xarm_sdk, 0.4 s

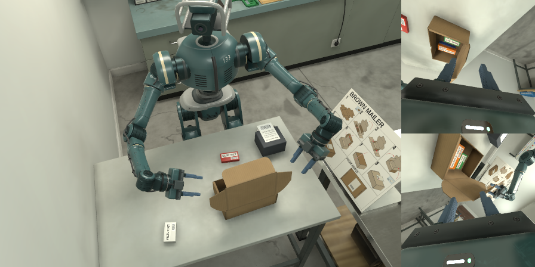R 576 -203 228, 8 88 -48, -73 38 57, 54. L 603 205 225, 16 -54 -82, 97 26 2, 54. Base. Camera 1217 -277 1284, -64 11 -76, 25 96 -8
right.set_servo_cartesian([575.6, -203.3, 227.9, 129.7, 41.8, -156.0])
right.set_gripper_position(415)
left.set_servo_cartesian([602.7, 205.0, 225.1, 178.5, 34.5, 104.2])
left.set_gripper_position(419)
base.move(0.0, 0.0, 0.0)

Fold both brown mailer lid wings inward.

right.set_servo_cartesian([583.9, -207.1, 224.0, 162.0, 43.0, -125.3])
left.set_servo_cartesian([602.8, 205.0, 225.0, 178.5, 34.5, 104.2])
